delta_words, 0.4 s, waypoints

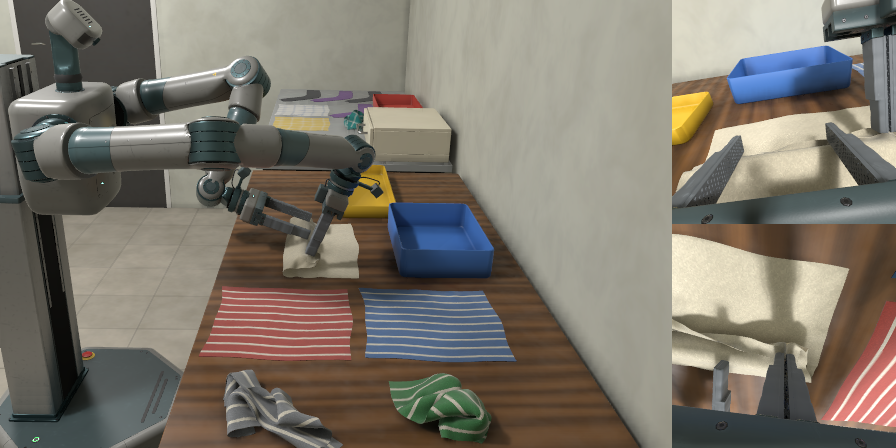R -43 628 1395, -38 93 0, 0 0 -100, 2. L -64 620 1532, 94 34 0, 0 0 -100, 110. Base. Camera 676, 1 37 93, 100 -2 0

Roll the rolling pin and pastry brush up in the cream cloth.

R right 0 close 2 L right 2 down 5 B500500500
